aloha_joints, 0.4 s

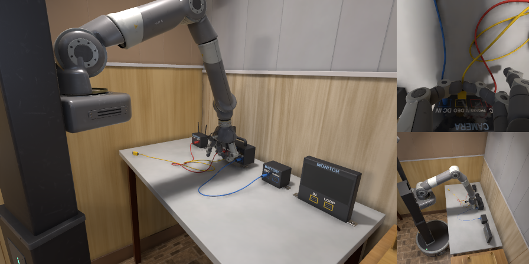R joints 21 58 1 98 2 19 -101, 610 -186 55, 14 0 -99, 35 94 5, 0, tips 0 -12 158, 30 97 175, 0 9 161, -30 97 175. Torso joints 933. Base. Camera -277 -614 462, 80 53 -27, 56 -83 2
[0.361, 1.008, 0.016, 1.716, 0.037, 0.331, -1.760, 0.00, 0.000, -0.012, 0.158, 0.030, 0.097, 0.175, 0.000, 0.009, 0.161, -0.030, 0.097, 0.175, 0.933, 0.000, 0.000, 0.000]

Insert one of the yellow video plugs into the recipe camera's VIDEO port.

[0.311, 1.020, -0.029, 1.674, 0.032, 0.377, -1.722, 0.00, 0.000, -0.009, 0.156, 0.030, 0.097, 0.175, 0.000, 0.002, 0.157, -0.030, 0.097, 0.175, 0.933, 0.000, 0.000, 0.000]
